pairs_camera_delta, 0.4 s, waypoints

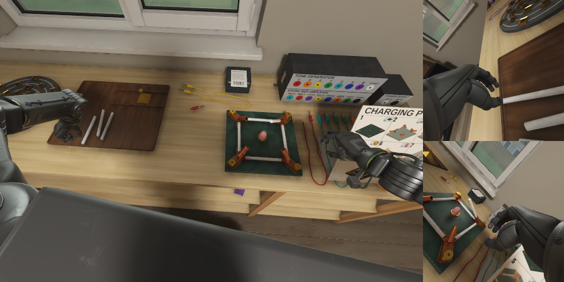R 357 19 567, -8 18 98, -20 -97 16, 20, tips 12 23 104, 20 56 105, 6 55 105, -8 34 56, -18 33 50. L -551 -19 743, 0 50 86, 95 -28 17, 20, tips 13 -23 104, 20 -56 105, 5 -55 105, -8 -34 55, -18 -33 50. Base. Head 12 60. Camera 694, 1 -50 -87

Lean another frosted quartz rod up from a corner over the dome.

R: position x=+5 y=+3 z=+0 rotation rx=+0.1 ry=-0.3 rz=+0.2 grip=+1 thumb thumb_x=+0 thumb_y=-1 thumb_z=+0 index index_x=+0 index_y=+1 index_z=+0 middle middle_x=+0 middle_y=+0 middle_z=+0 ring ring_x=+0 ring_y=+0 ring_z=+0 little little_x=+0 little_y=+0 little_z=+0 | L: position x=+4 y=+0 z=-5 rotation rx=+0.2 ry=-0.3 rz=+0.2 grip=+1 thumb thumb_x=+0 thumb_y=-1 thumb_z=+0 index index_x=+0 index_y=+0 index_z=+0 ring ring_x=+0 ring_y=+0 ring_z=+0 little little_x=+0 little_y=+0 little_z=-1 | base forward=-4 left=+36 turn_left=-6.4
